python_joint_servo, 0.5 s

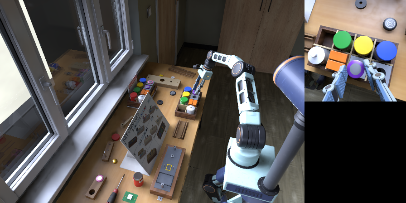R joints 81 65 30 52 -8 69 -93, 360 -572 144, 29 17 -94, 49 -87 0, 40. Torso joints 356. Base. Camera 209 788 1214, 26 -71 -66, -95 -31 -3
arm.servo_j([1.409, 1.133, 0.521, 0.914, -0.132, 1.196, -1.619])
arm.gripper.move(0.040)
torso.move(0.356)
base.move(0.000, 0.000, 0.000)

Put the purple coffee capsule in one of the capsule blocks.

arm.servo_j([1.370, 1.225, 0.536, 0.755, -0.173, 1.320, -1.787])
arm.gripper.move(0.038)
